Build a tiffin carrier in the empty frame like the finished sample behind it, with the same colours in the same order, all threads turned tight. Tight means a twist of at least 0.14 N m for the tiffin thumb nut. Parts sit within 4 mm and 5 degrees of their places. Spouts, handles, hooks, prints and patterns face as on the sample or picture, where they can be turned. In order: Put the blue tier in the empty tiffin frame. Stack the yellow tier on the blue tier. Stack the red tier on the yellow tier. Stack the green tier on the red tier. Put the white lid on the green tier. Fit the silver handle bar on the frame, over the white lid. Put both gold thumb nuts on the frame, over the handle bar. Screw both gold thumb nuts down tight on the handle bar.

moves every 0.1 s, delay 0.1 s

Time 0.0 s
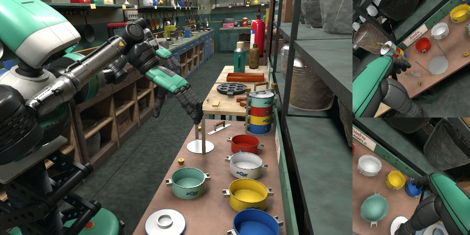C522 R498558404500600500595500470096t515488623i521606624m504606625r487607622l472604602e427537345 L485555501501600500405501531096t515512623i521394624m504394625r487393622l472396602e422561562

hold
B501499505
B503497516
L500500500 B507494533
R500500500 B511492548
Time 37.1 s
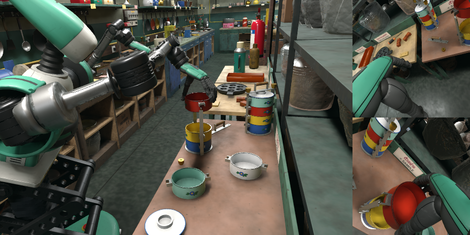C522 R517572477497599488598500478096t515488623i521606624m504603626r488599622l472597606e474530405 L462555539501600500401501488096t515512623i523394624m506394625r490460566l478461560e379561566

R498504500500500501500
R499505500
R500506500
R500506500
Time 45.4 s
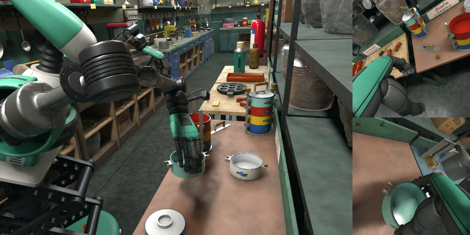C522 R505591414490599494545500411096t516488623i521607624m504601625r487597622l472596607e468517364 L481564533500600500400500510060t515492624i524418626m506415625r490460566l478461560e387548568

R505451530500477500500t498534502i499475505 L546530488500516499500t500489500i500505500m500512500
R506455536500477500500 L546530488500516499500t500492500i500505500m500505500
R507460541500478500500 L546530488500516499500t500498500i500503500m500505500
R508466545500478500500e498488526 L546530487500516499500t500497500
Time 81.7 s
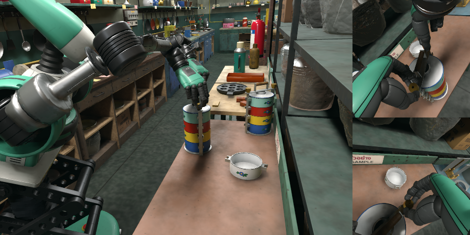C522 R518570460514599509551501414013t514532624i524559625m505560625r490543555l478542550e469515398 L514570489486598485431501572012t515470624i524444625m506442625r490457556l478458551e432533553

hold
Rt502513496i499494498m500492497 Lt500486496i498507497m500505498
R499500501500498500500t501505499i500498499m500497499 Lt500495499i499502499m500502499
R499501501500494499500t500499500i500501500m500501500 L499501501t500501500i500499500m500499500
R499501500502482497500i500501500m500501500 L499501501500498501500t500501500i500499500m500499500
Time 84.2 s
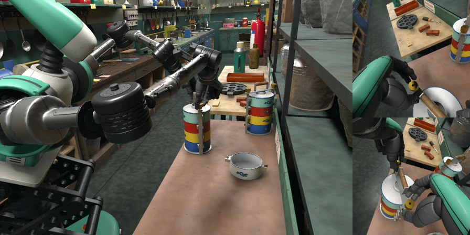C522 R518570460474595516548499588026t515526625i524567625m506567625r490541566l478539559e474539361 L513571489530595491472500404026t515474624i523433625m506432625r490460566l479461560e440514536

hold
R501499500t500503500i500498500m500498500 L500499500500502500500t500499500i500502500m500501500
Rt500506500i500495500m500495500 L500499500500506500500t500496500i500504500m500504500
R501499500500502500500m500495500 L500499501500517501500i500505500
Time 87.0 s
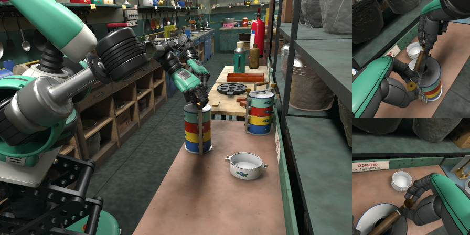C522 R517570460524595520563500422016t514531624i525563625m506562625r490543556l478542551e471517388 L514570490478595478431501573015t515467624i524441625m506435625r490459557l478459551e434535553

R502499498500448500500t500498499i500503499m500503499 L500499501500476500500t500502500i500498500m500498500e482498511
R502499498500443500500t500497500i500503500m500504500 L499499501500463500500t500506500i500493500m500495500r500500503l501502502
R501501499500446500500t499497499i500501500e497519444 L498500500500456500500i500492500m500495500r500501503l500501503
R502500499501450500500t500497500i500501500r500499502l500499501 L499499500500454499500i500492500m500498500r500500507l501502504
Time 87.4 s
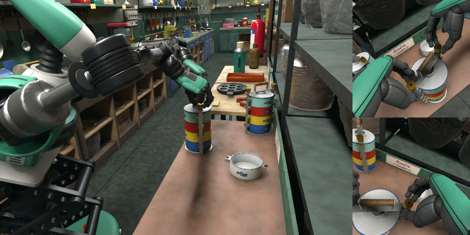C522 R518570460505595530599500484022t514528624i525565625m506565624r490543556l478542551e470521366 L514570491489595471407500536025t515472624i524434625m506430625r490460559l479460553e425532558

R502499500501452500500i499501501m500501501r500497503l501497503 L498498500500454499500i500497500m500501500r500500505l500501505
R503500500501453500500t501499501m500501501r500498506l500499504e500524477 L497498499500453500500i500501500m500503500r500500503
R503500501501453500500r500499504l500499503 L498499499500452500500r500500502l500500503
R503500501501454500500i500501500r500500503 L498500498500447500500r500500502
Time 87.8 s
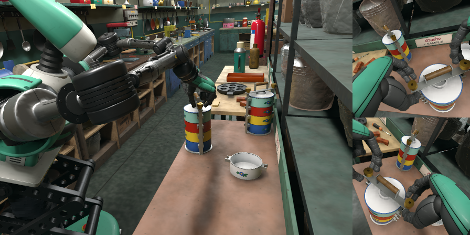C522 R518570460486595527587500548026t515526624i524567626m506567625r490540561l478540555e470530356 L514570490509595470404500472026t515473624i524432625m506432625r491460564l478461558e422524556

R503499502501455500500r500500502l500500503 L499499498500443500500l500500502
R502500501501465500500r500500502 L499499497501444500500
R501500501501476500500r500500502 L499499498501450500500r500500501e538482458
R499500501500488500500m500501500r500500502l501500502 L499499498501462501500e531497471
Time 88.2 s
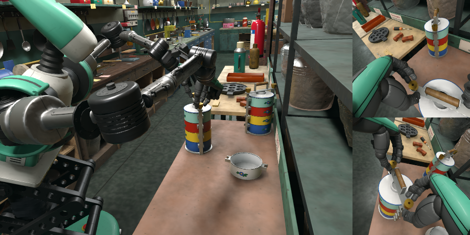C522 R518570460474595518554499584026t515526624i524567625m506567625r490540563l478540557e474539361 L515570490528595484449500414026t515473624i524433625m506432625r490460566l478461560e434514542

Rr500500502 L499500498500476501500e523507483
Rr500500502 L499500499500488501500
R500499500l500499501
hold
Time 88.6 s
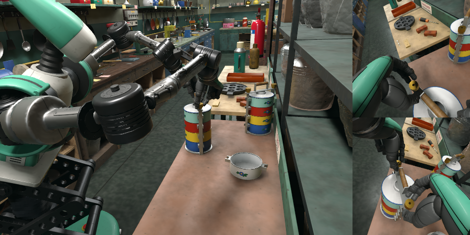C522 R518570460474595516550499586027t515526624i524568625m506568625r490540566l479540559e474539361 L514570490530595490470500405026t515473624i524433625m506432625r491460566l478461560e440515537

hold
R500500500t500502500i500497500m500498500 L500500501500502500500i500501500m500502500
R501500501t500505500i500495500m500495500 L501500501500506500500t500497500i500504500m500505500
R501500501501502499500i500494500 L501500502500517500500
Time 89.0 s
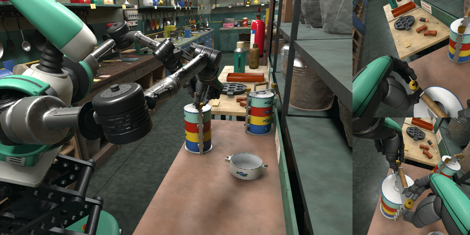C522 R519570460474595516551499586023t515528624i524565626m506566625r490540566l478539560e474539362 L515570490529595489466500406024t515473624i524434625m506434625r491460566l478461560e440515538

R500499500501506499500t500504500i500494500m500495500 L501500502500531501500i500504500m500505500e479512528
R499499499500517500500t500500499i500499500m501500500e493487487 L501500503500546501500t500497501i500504501m501500500
R498500499500530500500t501508498i499497499m500497499r500500499l501500499 L501500503500556500500i500504501
R497500499500540500500t502519493i498492496m500492496r500500497l501500497 L501499502499556499500t500497500i500499500m500498500
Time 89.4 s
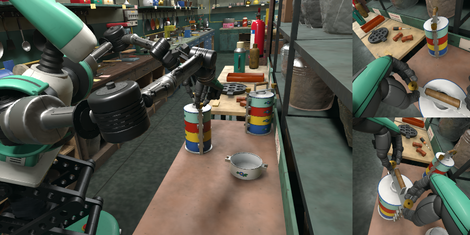C522 R519570460479595522569499573017t515530624i524561625m507562625r490540566l478539559e472535358 L515571491518595476420499439017t515470625i524438626m507436625r491460566l478461560e429522551

R496499499500544500500t504530488i497486494m499487493 L501499502499551499500t500495498i499505498m500504499
R497499499500546501500t504531486i497484493m499486493r500500497l501500497 L502499501499548500500t501483494i498511496m499510496r500500498l501500498e487521514
R497499500500547500500r500500497l501501497e500481516 L503499502499547500500t503472488i497517494m499516493r500500497
R497498500500547500500i497483494 L503499502499547500500t504468485i497517493m499516492l501500497
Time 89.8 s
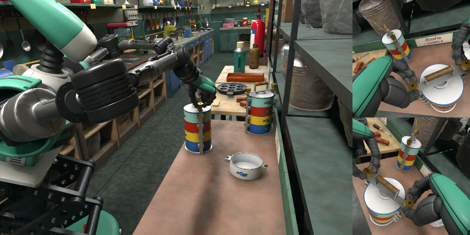C522 R518571460495595531598499518012t515534623i523560625m506560624r490540562l479539556e470525359 L515571491498595470400499505012t516467624i523440625m506438625r491460564l479461558e423530558

R497498501500550500500t504529487r500500497l500500498 L503499501499548499500m499515493r500500497l501500497
R497498501500554500500r500501497l500500498 L503499500499550500500t502469485r500500497
R497499501500557500500e502481560 L502499500499544500500l500500498e531513485
R497499501500557500500t504528488i498484494m500488495r500501498l500501498e497483566 L501499499499532500500t501471487r499500497l500500498
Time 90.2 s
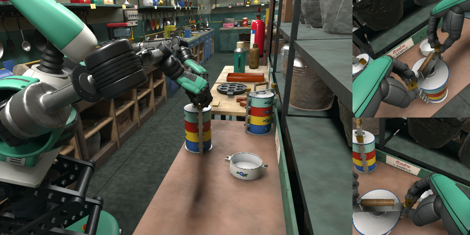C522 R518571461517595527585500448012t514533623i523560625m506560624r490540558l479540553e472519377 L516570491481595477424500565011t516465623i523440625m505438624r491460561l479461555e432535554

R497498501500549500500t504527489i498485494m500489495 L499498499499518500500t501473488i498516494m501514494l500500498
R497498501500534500500t504525489i498486494r499501498 L499499500500508501500t501474489m501513495r500499497l500499498
R499498500500518500500t503524490i498487494m499489495l500501499 Lt501475490i498514495l500499498
R499498499500507500500t503521492i498489495m499491496r500501499 Lt501477491i498513495m500512495r500499498
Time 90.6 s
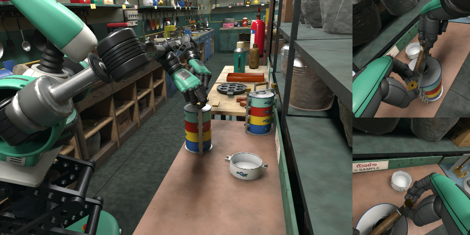C522 R517571461528595516549500413012t514533623i524560625m506560624r490541557l478541552e471518394 L516570491477595480435501576012t516466623i524440625m506438625r490459558l479460553e436537552

Rt503516495i498492497m499493497r500502499l500501499 Lt501479492i498512496r499499499l500499499
Rt503520493i497490497m500492497 L499499499t500480492i498511496m499511495r499499499l500499499
Rt504524490i497488495m500490495 Lt500481493m499510496
R500498499500499500500t502514496i499493498m500494498 Lt500489497i499506498m500506498
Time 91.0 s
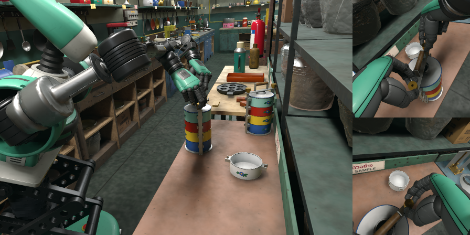C522 R517571461528595515547500412012t514533623i523560625m506560624r490543556l478542551e471518395 L516570491477595480435501576012t515466624i524440625m506438625r490459557l478459552e436537552

R500498499500497500500t500501500i501499500m500499500r500499500 L499499500t500499500i500501500m501501500l500501500
R500497499500490500500t500499500i501501500m500501500 L499499500500499500500t501501500i500499500m501499500r500501500
R500498498500476500500t500499500i500502500m500502500 L499499500500497500500t501501500i500498500m500499500
R501498497500461500500t500499499i500502499m500502499e500496454 L498499500500490500500t500501500i500498500m500498500
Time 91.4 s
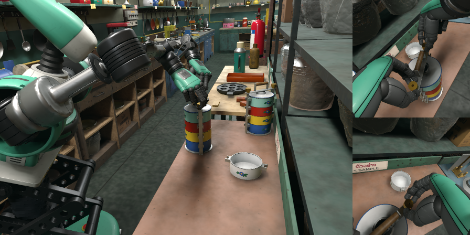C522 R518570461525595519560500420016t514530624i524562625m506562625r490542556l478542551e471518389 L515570491477595479434500575016t515468624i524439626m507436626r490459557l478460552e435537552

R502499497500448500500t500498500i500502500m500503500 L498499500500476500500t500502500i500497500m500498500
R502499498500443500500t500497500i500503500m500504500e497508438 L498499500500464500500t500505500i500495500m500495500r500500503l501500502
R502499498500446500500t500497499m500502500 L497498500500457499500m499495499r500501504l501501503
R502499499501450500500t500498500i500502500m500501500r500499502l500499502 L497498500500454499500i499497500m499498500r500500507
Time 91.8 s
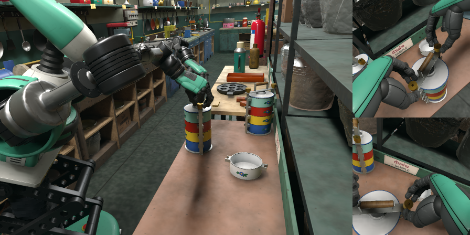C522 R518569460507595530598499481023t514527624i524565625m506565624r490542556l478542551e470520367 L515570491488595472408500540025t515472624i524434626m507431625r490460559l478460553e426533557

R502502499501452500500i500502500m500501500r500499503l500499503 L497500499500453500500m500501500r500500505l500501505
R503501500501453500500m500502501r500499507l501498506e499522475 L498499498500453500500m500502500
R503501500501453500500t501500501r500499506l500499504 L498499498500452500500r500500502
R503499501501453500500r500499503 L497499498500448500500r500500502l501500502
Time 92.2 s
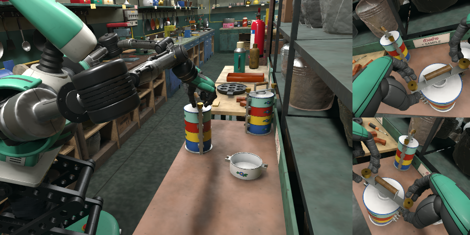C522 R518570460487595528589499545026t514526624i524566625m506567625r490541562l478540556e470529356 L515570491507595470403500476026t515474624i523433626m506432625r490460564l478461558e423525557

R503499502501453500500i499501500r500500502l500500502e513537510 L498499498500444500500
R502500502501462500500r500500502 L499499497501444500500
R501501501501475500500 L500499498501446500500e539480458
R500499501501487500500r500500502l501500501 L499498498501458500500
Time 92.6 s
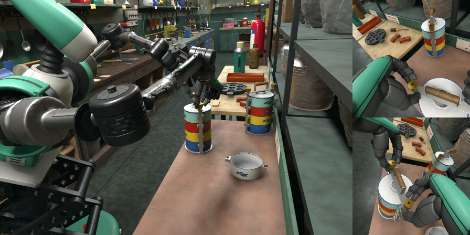C522 R519570460475595518555499584026t515526625i523567625m506567625r490540564l478540558e474540361 L515571490527595483446500416026t515474624i523433626m506432625r490460566l479461559e434515543

Rl501500501 L498499498500473500500
L499500499500486501500e511499488
Rl500499501
hold
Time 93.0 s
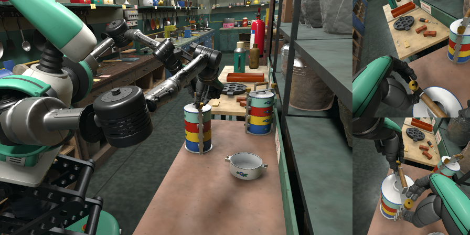C522 R519570460474595517551498586026t515526625i523567625m506567625r490540566l479539559e474541361 L515570490530595490470500405026t515474624i523433626m506432625r490460566l479461559e440513537

hold
R500499500499500499500t500502500m500498500 L500500500500502500500t500499500i500502500m500501500
Rt500506500i500496500m500495500 L500500501500506500500t500496500i500506500m500505500
R500499500500502500500 L500500502500518500500
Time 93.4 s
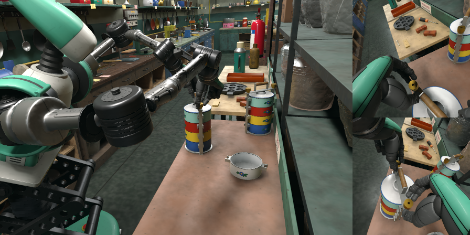C522 R519570460475595517551499586023t515528625i523567625m506565625r490540566l478539559e474541362 L515571490529595489466500406023t515472624i523435626m506434625r490460566l479461559e439514537

R499499500500506500500t500505500m500495500 L500499503500531500500t500496500i500506500m500505500
R498499500500518500500t500500499i500496500m500496500 L500499503500546501500t500497500i500501499m500499500e468520539
R497500500500530500500i500496500 L501499502500556500500t500497500m500499500
R497500499500540500500i500496500m500500499 L501500502500557500500t500501500i500502499m500501500
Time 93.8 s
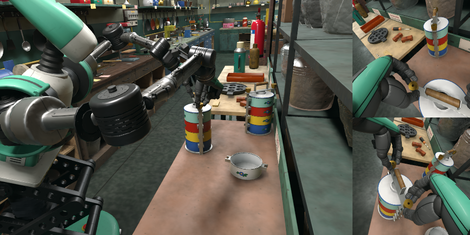C522 R519570460479595522569499572017t514530624i523562625m506561626r490540566l478539559e473538358 L515571491518595475420499440017t516469624i524437625m506436625r490460566l479461559e428521551

R497499498500545500500t502515496i500497498m500494497r500500499l500500499 L502499502499553499500t500489497i499510498m500508498r500500499l500499499
R496499499500548500500t503528491i499492497m500489495r500500497l501500498 L502499502499550500500t502477491i498515496m499513495r500500497l500500498e488523515
R497499500500548500500t505536485i498487494m499483492l501501497e502485516 L503500501499548500500t504467485i497518493m499516492l501500497
R497499501500548500500t504533485i497485494r500500497 L503500501499547500500t504469485r500500497l501499497
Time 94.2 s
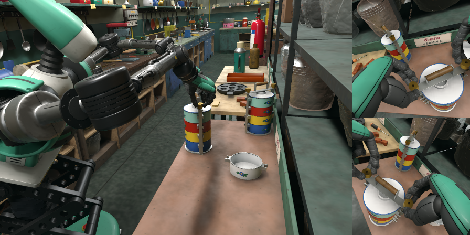C522 R518570460496595531599499516012t515534624i524561625m506561625r490540563l479539557e471529359 L515570491497595470400499507011t516467624i524441625m506439625r490460564l479461557e423529558

R497499501500550501500t504531486m499482491r500500497l501501497 L503499501499548500500i497517493r500500497l501499497
R497499501500554501500t504529487m500484492r500500497e505479553 L503499500499549500500t503471487m500514494r500500497
R497499501500557500500t504528488m501485493r500500497l500500498e501478561 L502499500499543500500t503472488i496516494m500513494r500500497l500500498e530514485
R497499502499557499500t503527488i498487495m502487494r500500497l500500498 L501499499498531500500t502475489i495515494m500512495r500499497l500500498
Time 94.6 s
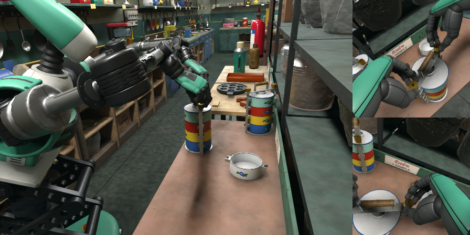C522 R518570461517595527584500446011t515534624i523561625m504559624r490540560l479540554e473522377 L516570491480595477425500566011t516466623i526441625m506439625r490460560l479460554e432534554

R497498502499548500500t503525490m501488495l500500498 L500499499499517500500t502478491i496514495m499511495l500500498
R498498501500532500500t502524491i498488496m500489495r500501498l500501498e498501538 Lt501481493i497513495m499510496r500499498l500499498
R499498500500517500500t502522491i498489496m500489495 L499499499500502501500t501482494i497512496m500509497r500499498
R499499499t501518494i498491497m500491496r499501498l500501499 Lt501483494m500508497
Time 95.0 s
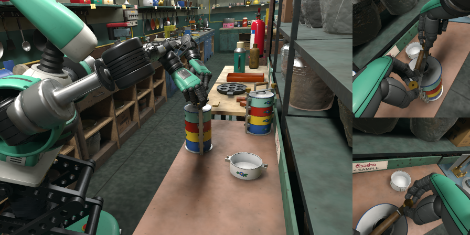C522 R517570461527595515548500412012t515534624i524561625m506560625r491541558l479541552e473522394 L516570492477595480436501577012t515466624i525440625m506439625r490459557l478459552e436536552

Rr499501499l500501499 Lt501484495i497511496r500499499l500499499
Rt501515495i498492498m500492497 Lt502485495m500507497r499499499
Rt502517494i498492497m500492496r500502499
R499499499500499500500t501509497i499496498m500496498r500501500 Lt501492498i499505499m500504499
R499499499500497500500t499500500i500500499m499500500r500499500 L499499501t499500500i500500501m499500500r501501500
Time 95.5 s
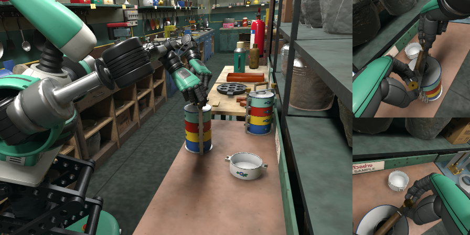C522 R517570461527595514547500412012t515533624i524561625m506560625r490542556l478542551e473522394 L516570491476595480436501577012t515467624i524440626m506439625r490458556l478458551e436536551

R500499499501488500500t500499500i500501500m500501500 L499499501500499500500t500501500i500499500m500499500
R500499499501475500500t500499500i500502500m500502500 L499500501500497500500t500501500i500499500m500499500
R502499498500460500500t500498500i500502500m500502500e501499453 L499500500500488500500t500502500i500498499m500498500
R503499497500447500500t500498500i500502500m500503500 L499500500501474500500t500503500m500498500
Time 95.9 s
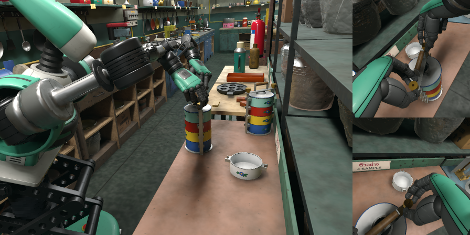C522 R517570461523595521566500425017t515531624i524564625m505561625r490541556l478542551e473521384 L516570492477595479434501575016t515468624i525438626m506437625r491459556l478458551e434536553

R502499497500444500500t500495500i500505500m501506500r500500502l500500502e497510437 L498499501501463500500t500505500i499493499m500495500r499500503l501502502
R501499498501448500500i500504500m501506500r500499506l500499503 L497497500500458499500m501497500r499501504l501502505
R501499500501452500500i500501500m501503500r500500505l501497504e494515457 L496497499500456499500i499496500r500501507l500501504
R503502500501454500500t500499500r500500503l501498505 L496501499500455500500i499500500l500501503
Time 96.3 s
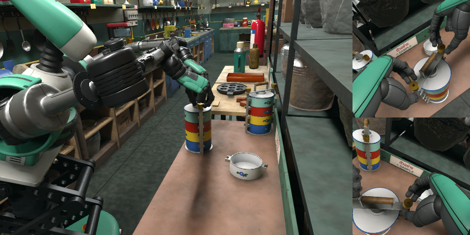C522 R518569460504595531599500490027t515526624i524568625m506568625r490540560l478541553e471526362 L515570492490595471405500532026t515473624i524432625m506433625r490459560l479460554e424530558

R505501500501455500500r500500502l500500503 L499500499499454500500i500501500r500500504
R504499500501455500500r500500502l500500503 L499498498500454499500l500500502
R502499501501454500500r500500502 L497498497500450500500r500500502l500500502
R502499502501454500500r500500502 L497498498500445500500
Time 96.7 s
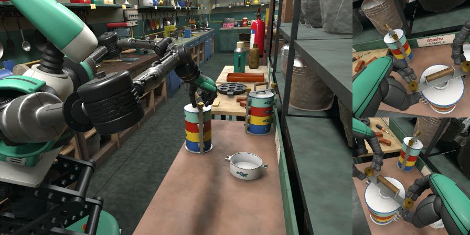C522 R518570460485595527586499551026t515526624i524567625m506567625r490540563l478539558e472536356 L515571491509595470405500470026t515473624i524432625m506433625r490460564l478461557e423522555

R503500502501462500500r500500502l500500501e508517514 L499499498500443500500r500500501l500500502
R502500501501474500500r500500502 L500500498501445500500e540480458
R500499500500486499500 L500499497501457500500e537497467
L499499497501472501500l501500501
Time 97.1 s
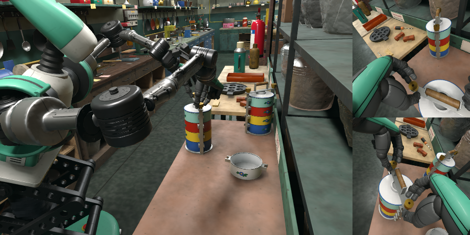C522 R519569460474595518554498584026t515526624i524567625m506567625r490540566l478539559e474541361 L515570491528595484452500413026t515474624i524432625m506433625r490460566l478461559e436514540

R499500501500499500500 L499500499500485501500
hold
hold
hold
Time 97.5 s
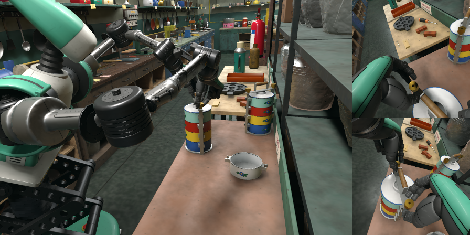C522 R519570460474595517552499586026t515526624i524567625m506567625r490540566l478539559e474541362 L515570491530595490469500405026t515474624i524432625m506433625r490460566l479461559e439514537

R501500500t500504500i500498501m500497500 L499500500500502501500t500497500i500504500m500504500
Rt500505500i500497501m500495500 L500500501500506500500t500496500i500505500m500505500e497505507
R501500501500502500500t500505500i500496500 L500500501500518500500i500505500m500506500
R500499501500506500500t500505500i500494500m500495500 L500500502500531500500t500496500i500505500m500505500
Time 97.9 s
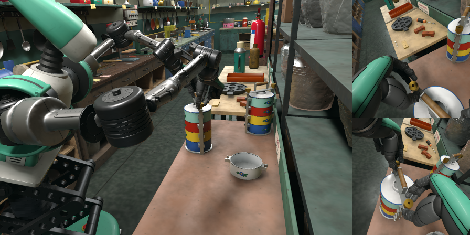C522 R519570461474595518553499585019t515530624i524564626m506563625r490540566l478539559e475541362 L515571491528595487459500409019t515470624i524437625m506437626r490460566l479461559e438515540

R499499500500517500500t500500499i500497500m500498500 L500499502500546500500i500504500m500500499
R498500498500530500500t501509498i499496499m500497499r500500499 L501500502500556500500t500499500e464527540
R497500498500540500500t503522493i498492497m499492496r500500497l501500498 L501500502500557500500t501489497i499506498m500508497r500500499l500500499
R496500499500545500500t504532487i497486494m499486493 L502500502500553500500t503477491i498512495m499515494r500500497l500500497
